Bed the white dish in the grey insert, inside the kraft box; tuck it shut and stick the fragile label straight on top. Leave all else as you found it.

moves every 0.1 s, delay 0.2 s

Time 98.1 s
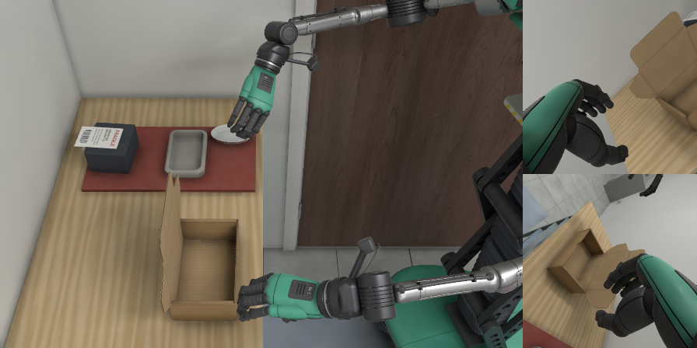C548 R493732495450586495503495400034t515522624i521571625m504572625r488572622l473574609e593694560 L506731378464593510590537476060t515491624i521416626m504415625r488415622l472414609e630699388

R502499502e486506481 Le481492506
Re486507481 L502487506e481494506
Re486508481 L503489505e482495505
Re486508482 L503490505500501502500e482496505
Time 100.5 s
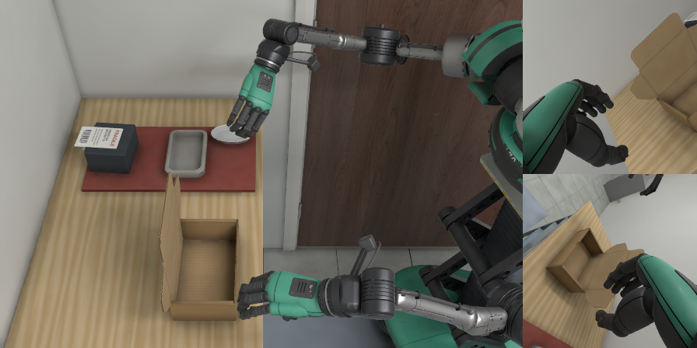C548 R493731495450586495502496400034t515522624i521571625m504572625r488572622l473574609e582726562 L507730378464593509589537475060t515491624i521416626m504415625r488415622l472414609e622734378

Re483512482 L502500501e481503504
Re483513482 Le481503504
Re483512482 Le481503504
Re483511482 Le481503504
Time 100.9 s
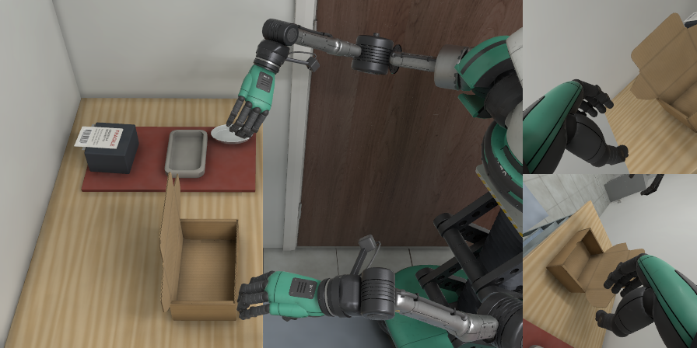C548 R492731495450586495502496400034t515522624i521571625m504572625r488572622l473574609e579731561 L506730378464593509589537475060t515491624i521416626m504415625r488415622l472414609e619740376

Re483511482 Le481504504
Re483512481 Le481504504
Re483512481 Le481504504
Re483511481 Le481504504
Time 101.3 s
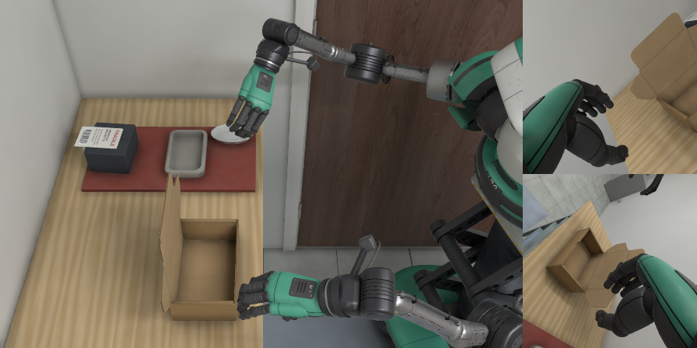C548 R493731495450586495502496400034t515522624i521571625m504572625r488572622l473574609e575737559 L507730378464593509589537475060t515491624i521416626m504415625r488415622l472414609e615745375

Re483511481 Le481504504
Re483511481 Le482504504
Re483510481 Le482504505
Re483510481 L502501501e482504505
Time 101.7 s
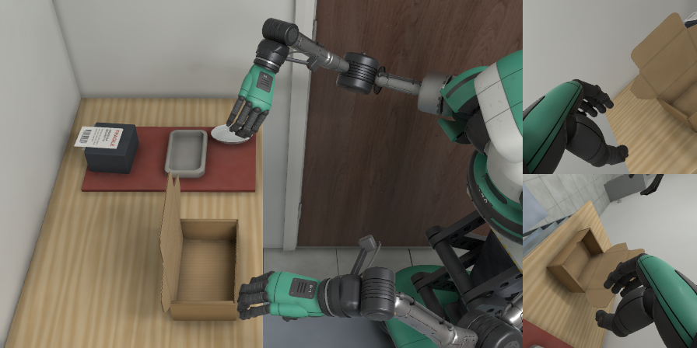C548 R493731495450586495502496400034t515522624i521571625m504572625r488572622l473574609e570743557 L507730378464593509589537475060t515491624i521416626m504415625r488415622l472414609e610750374

Re483510481 Le482504505
R501502501e483510480 Le482504505
Re485508481 L502501502e484503505
Re487506482 L502501502e486501506
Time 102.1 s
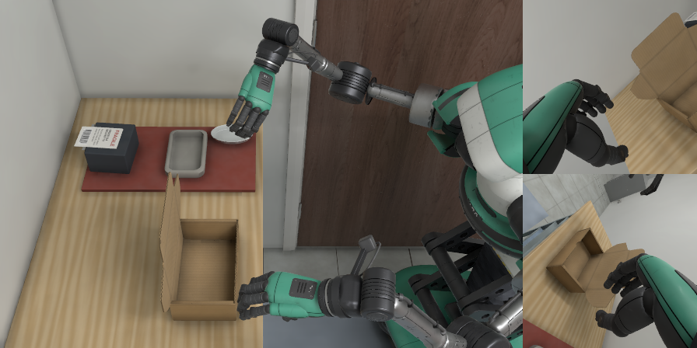C548 R493731495450586495502496400034t515522624i521571625m504572625r488572622l473574609e565749554 L507730378464593509589537475060t515491624i521416626m504415625r488415622l472414609e605755373

Re489504483 Le488500506
Re489504484 Le488500506
Re490504484 L502503501e489500506
Re490504484 Le489500506
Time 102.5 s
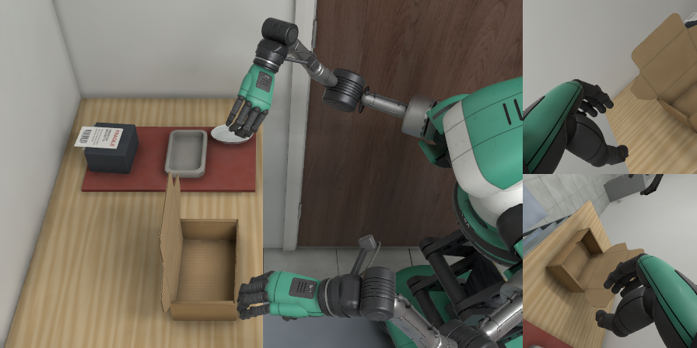C548 R493731495450586495502495400034t515522624i521571625m504572625r488572622l473574609e562752551 L507730378464593509589538475060t515491624i521416626m504415625r488415622l472414609e601758372

Re492502485 Le491498506
R502504501e492503486 Le491499506
Re493500487 Le492497506
R501503501 L502503501
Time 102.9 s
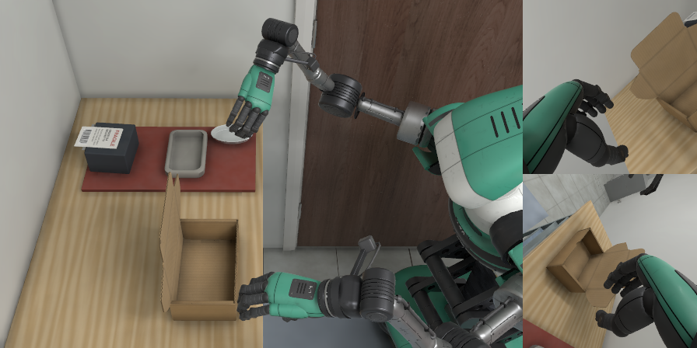C548 R493731495450586495502495400034t515522624i521571625m504572625r488572622l473574609e559755549 L506730378464593509589537475060t515491624i521416626m504415625r488415622l472414609e599761372

Re494500487 L501503501e494497506
Le493496507
R502504500
hold
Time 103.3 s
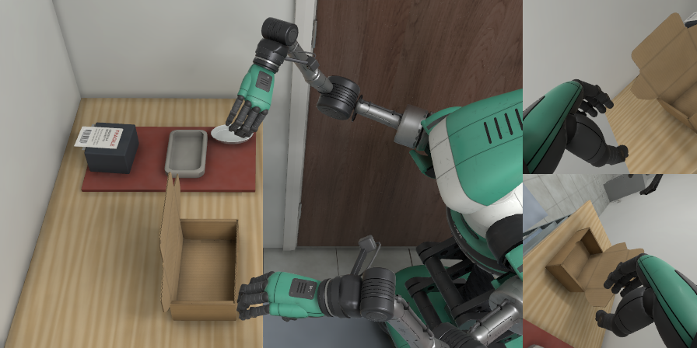C548 R493731495450586495502495400034t515522624i521571625m504572625r488572622l473574609e558756548 L507730378464593509589538475060t515491624i521416626m504415625r488415622l472414609e598761372

hold
hold
R502502501
hold
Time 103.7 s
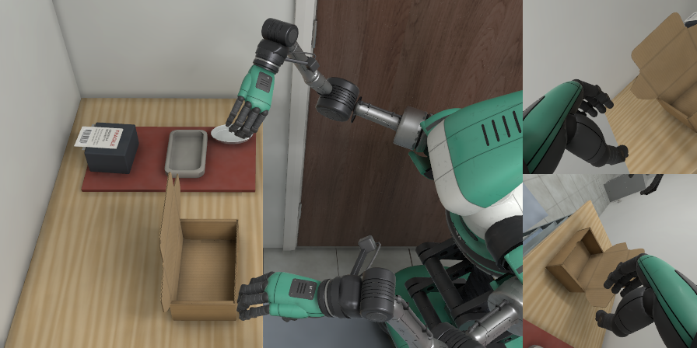C548 R493731495450586495502495400034t515522624i521571625m504572625r488572622l473574609e557757547 L507730378464593509589538475060t515491624i521416626m504415625r488415622l472414609e597762373

hold
R502500501 L502500502
R502499501e495497488 L503499502e494494506
Re493500485 L503499502e492497506
Re491504483 Le490500507
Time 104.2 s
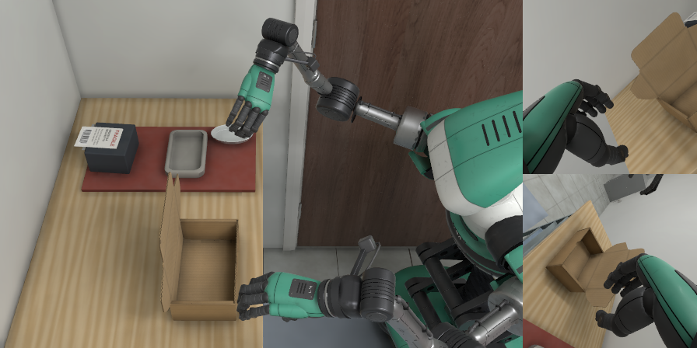C548 R493731495450586495502495400034t515522624i521571625m504572625r488572622l473574609e557757547 L506730378464593509589537475060t515491624i521416626m504415625r488415622l472414609e597762373

Re491503482 L501501501e489499508
R502501500e492503482 L502500502e490499508
Re493503483 L503502501e491500507
R502502501e495501486 L502501501e493498507
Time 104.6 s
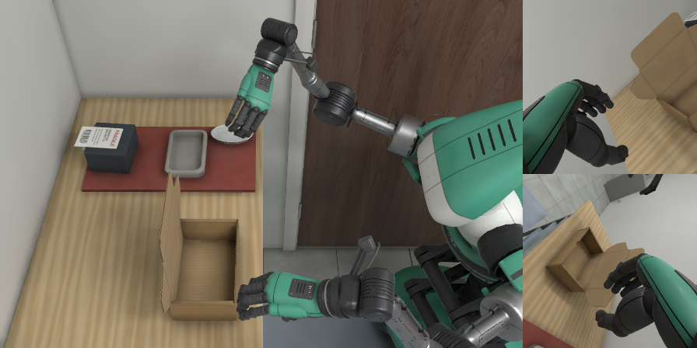C548 R492731495450586495502495400034t515522624i521571625m504572625r488572622l473574609e555758545 L506730378464593509589537475060t515491624i521416626m504415625r488415622l472414609e595763373

R502501501 Le496497506
hold
hold
hold
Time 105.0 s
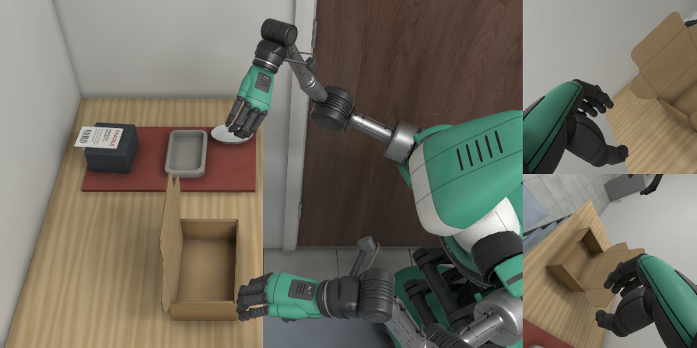C548 R492731495450586495502495400034t515522624i521571625m504572625r488572622l473574609e554760542 L506730378464593509589537475060t515491624i521416626m504415625r488415622l472414609e593764373

hold
R491515505t500499500i500501500m500501500r500501500l500501500
R481528509501500499500
R471540514
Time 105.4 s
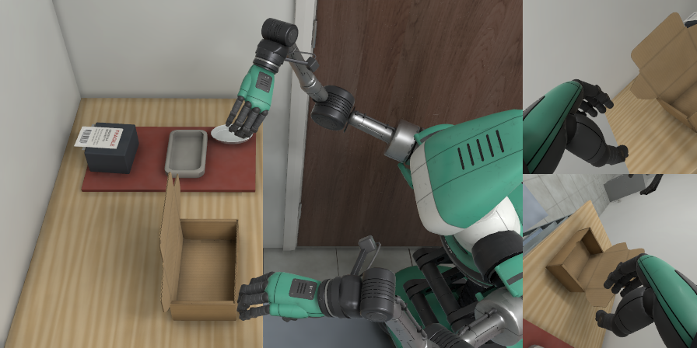C548 R492731495450586495502495400034t515522624i521571625m504572625r488572622l473574609e554760542 L506730378464593509589538475060t515491624i521416626m504415625r488415622l472414609e593764373

R467544515501500499500
R466547516501501499500
R467547516
R467547516501501500500
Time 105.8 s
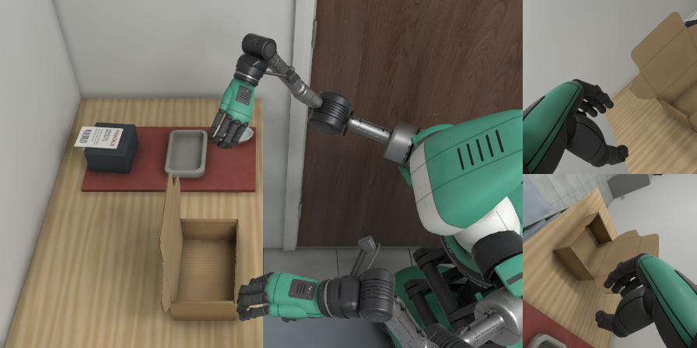C548 R482744500451587496502497400036t515522624i521572625m504572625r488573622l473575609e553767544 L506731378464593509589537475060t515491624i521416626m504415625r488415622l472414609e593764373

R466547516501500499500
R467548515501500499500
R469545515501501499500
R478536511501501500500
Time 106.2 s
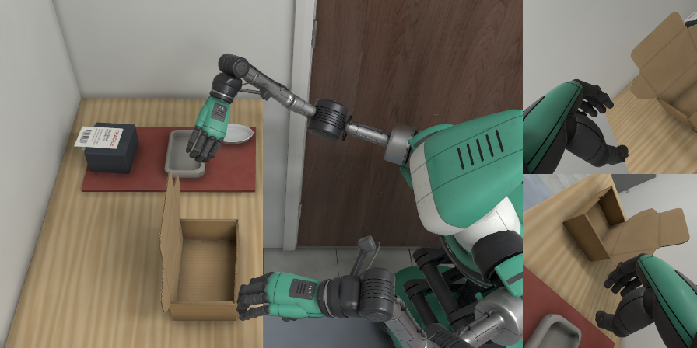C548 R465765507453588498501498400036t515522624i521572625m504573625r488573622l473575609e552773544 L506730378464593509589538475060t515491624i521416626m504415625r488415622l472414609e593764373

R487524507
R493518505
R496520508500501498500
R502512503501500499500
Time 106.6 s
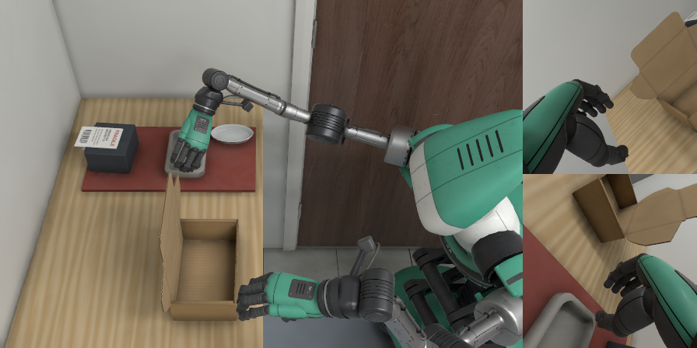C548 R455778511454589499501500400036t515522624i521572625m504573625r488573622l473575609e550773540 L506730378464593509589537475060t515491624i521416626m504415625r488415622l472414609e593764373

hold
hold
hold
hold
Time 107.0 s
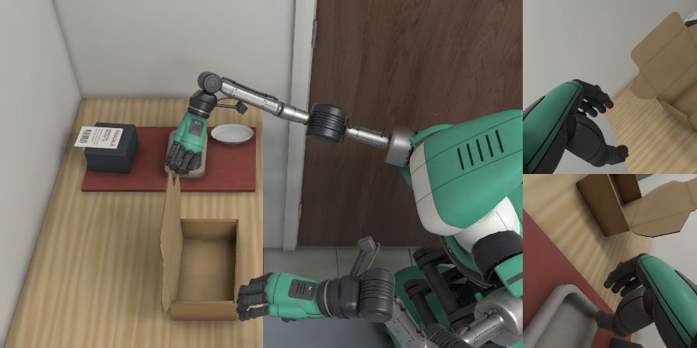C548 R452781512455589500501501400036t515522624i521572625m504573625r488573622l473575609e550769537 L506731378464593509589537475060t515491624i521416626m504415625r488415622l472414609e593764373

hold
hold
R509504499
hold
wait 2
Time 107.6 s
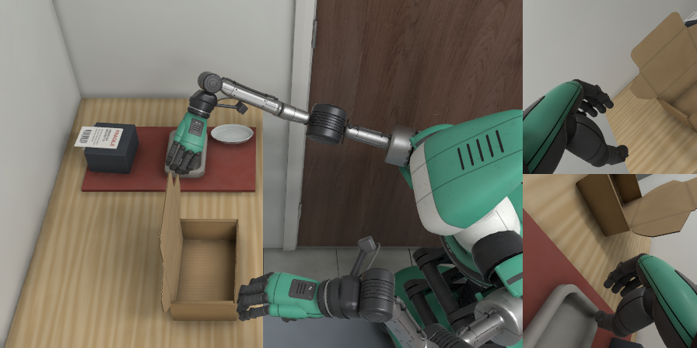C548 R452781512455589500501501400036t515522624i521572625m504573625r488573622l473575609e550769537 L506731378464593509589537475060t515491624i521416626m504415625r488415622l472414609e593764373

R509501495500498504500t500501501i500498500m500498500r500497500l500498500
R508515501498500502500t500504501i500495500m500495500r500495500l500496500
R506525505498501501500i500495500m500495500r500495500l500496500
R505531507498502500500t500506500i500495500m500495500r500495500l500495500 L502501502
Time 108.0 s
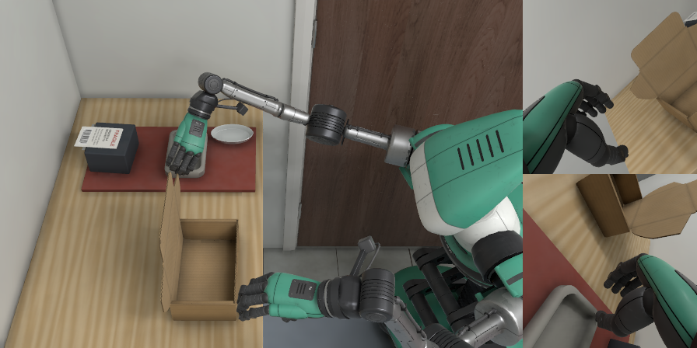C548 R453781511452588500502501400035t515522624i521571625m504572625r488572622l473574609e550770537 L506731378464593509589537475060t515491624i521416626m504415625r488415622l472414609e593764373

R505523501t500506500i500495500m500495500r500495500l500495500
R505517500t500506500i500495500m500495500r500495500l500495500
R505509500t500505500i500495500m500495500r500495500l500495500
Rt500506500i500495500m500495500r500495500l500495500
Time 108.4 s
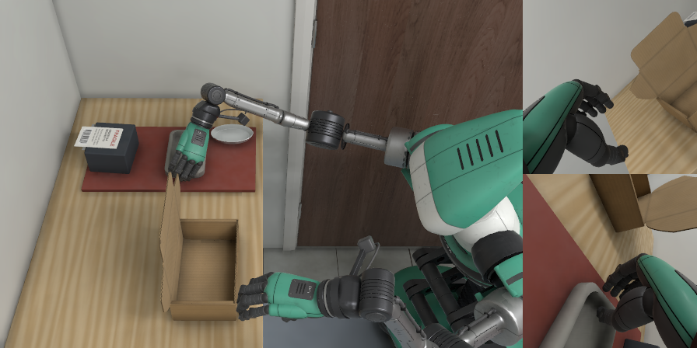C548 R452791513452588499500499400021t515529625i521565625m504565625r488565622l473568609e551781543 L506731378464593509589537475060t515491624i521416626m504415625r488415622l472414609e593764373

Rt501506500i500495500m500495500r500495500l500495500
Rt501507500i500494500m500495500r500494500l500495500
Rt501502499i500494500m500495500r500494500l500495500
Rt501505498i500498499m500499499r500494500l500494500
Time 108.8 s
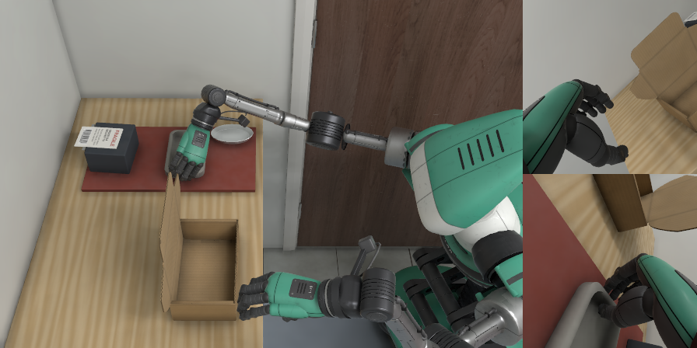C548 R453792513452588500500499400012t514533625i521559626m504560626r488560622l473562609e551782544 L507730378464593509589538475060t515491624i521416626m504415625r488415622l472414609e593764373

Rt502512496i500496498m500498498l500495500
R505498500t503519494i500494497m500498498
R507487499499500501500t503522493i499492497m500496499r500497499
R511476493t502518494e498482488
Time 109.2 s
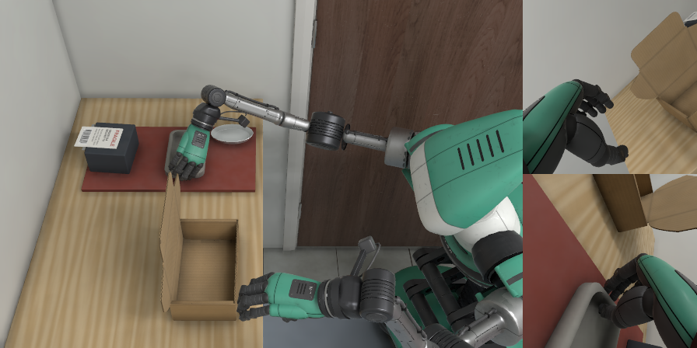C548 R452792513452588500500500400008t514534625i521557625m504557625r487554622l472555609e551782543 L506731378464593509589537475060t515491624i521416626m504415625r488415622l472414609e593764373

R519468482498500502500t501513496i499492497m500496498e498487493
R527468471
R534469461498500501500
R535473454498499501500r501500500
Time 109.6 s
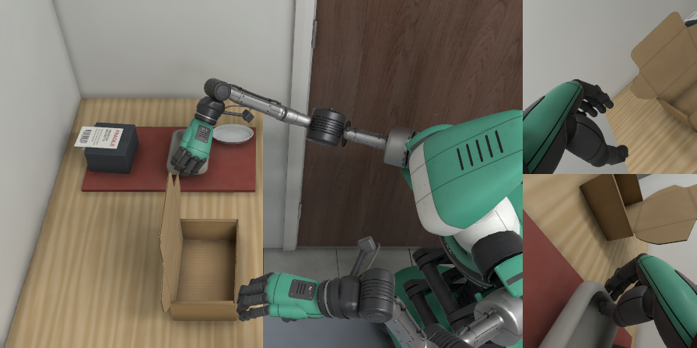C548 R456782508451587498500498400007t515535625i521558625m504557625r487552622l472554609e551780545 L506731378464593509589537475060t515491624i521416626m504415625r488415622l472414609e593764373

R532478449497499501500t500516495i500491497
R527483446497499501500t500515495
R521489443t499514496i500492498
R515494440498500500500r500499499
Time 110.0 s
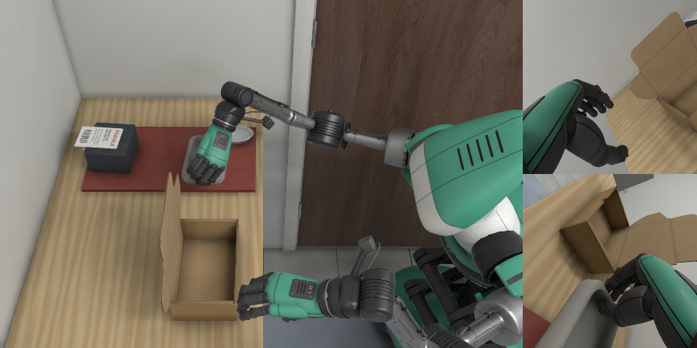C548 R469771489449586496501496400007t515535625i521558625m504557625r488552622l472554609e551782545 L506730378464593509589537475060t515491624i521416626m504415625r488415622l472414609e593764373

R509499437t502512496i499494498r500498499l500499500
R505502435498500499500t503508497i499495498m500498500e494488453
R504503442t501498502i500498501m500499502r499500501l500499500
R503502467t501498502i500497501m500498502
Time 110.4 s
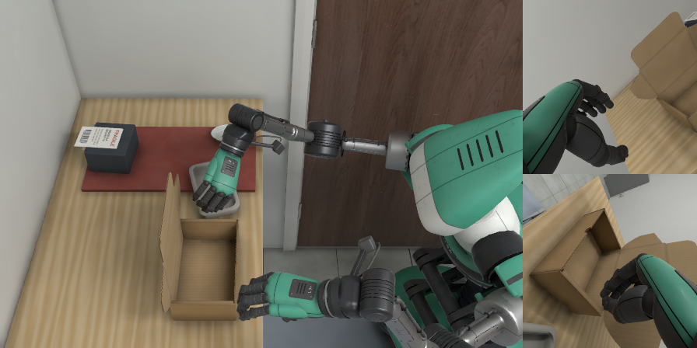C548 R473769464449586494501494400000t514545622i521554625m504554624r488551621l472554609e548781534 L506731378464593509589537475060t515491624i521416626m504415625r488415622l472414609e593764373

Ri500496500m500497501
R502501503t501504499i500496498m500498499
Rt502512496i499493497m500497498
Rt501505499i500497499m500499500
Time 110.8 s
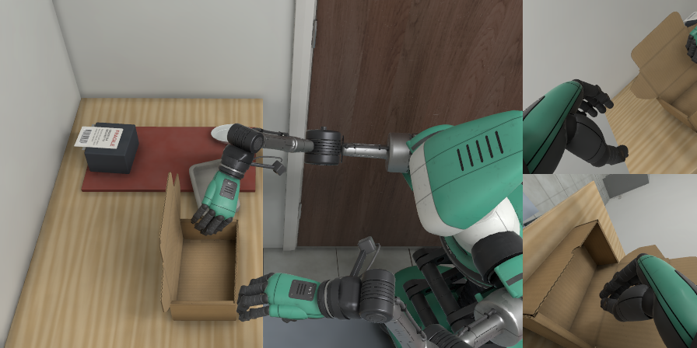C548 R473769452450586494501493400000t514542624i521553626m504553626r487551622l472553609e547778524 L506731378464593509589537475060t515491624i521416626m504415625r488415622l472414609e593764373

R503501503
R504502513501497500500t501497500i500501500m500504500r500505500l499504500
R505503525502494499500t501488500i500509500m500512500r500514501l499511500
R506504540502491499500t501485500i500516500m500517500r500517500l500515500
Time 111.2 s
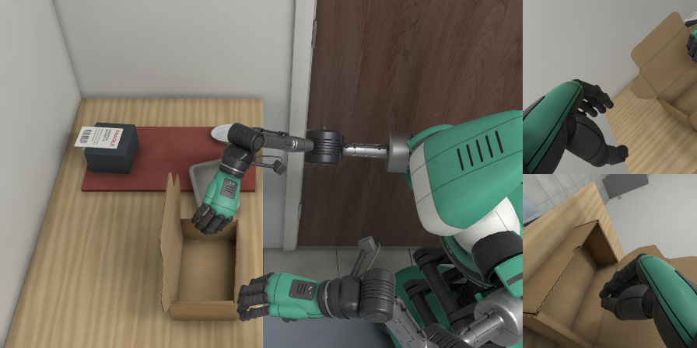C548 R473770453450586494501493400000t514543624i522552626m504552626r487551622l472553609e547778525 L506731378464593509589537475060t515491624i521416626m504415625r488415622l472414609e593764373

R508505549503489499500t500483500i500514500m500514500r501511499
R509506554503487499500t500489500i500510500r501508499l500509500
R509508551503487498500m500503500l501506500
R507516540503490498500r500503500
